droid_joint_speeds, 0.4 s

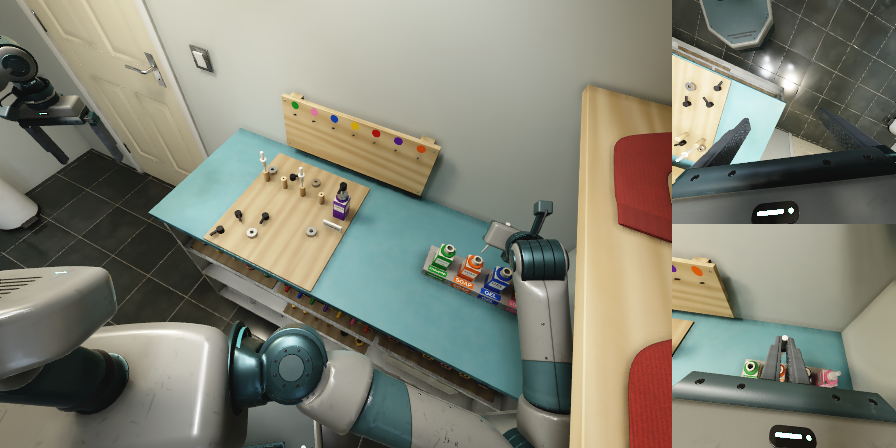R joints 111 123 -81 121 -110 75 28, 335 -768 287, 64 -41 -65, -54 -84 0, 9. L joints 117 41 -102 86 -70 98 -136, 640 288 307, 0 0 -100, 0 100 0, 128. Torso joints 704. Base. Camera -26 -279 894, 56 -9 -82, -11 -99 4

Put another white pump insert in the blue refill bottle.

[0.03, 0.12, -0.02, -0.30, 0.13, -0.12, -0.43, 0.95, 0.00, 0.00, 0.00, 0.00, 0.00, 0.00, 0.00, 0.00, 0.000, 0.000, 0.000, 0.000]
